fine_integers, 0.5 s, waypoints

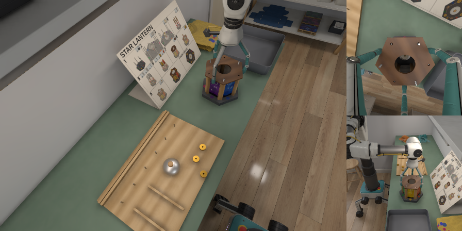R 457 -503 134, -1 1 -100, -16 -99 -1, 142, tips 0 -76 199, 68 40 200, -67 39 200. Base. Camera 312 67 706, 33 -41 -85, -86 -51 -8
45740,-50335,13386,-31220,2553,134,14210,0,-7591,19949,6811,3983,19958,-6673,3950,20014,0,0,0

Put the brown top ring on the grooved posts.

45754,-50348,13307,-31222,2557,121,14936,0,-7981,19933,7155,4194,19963,-7016,4153,20013,1,1,1
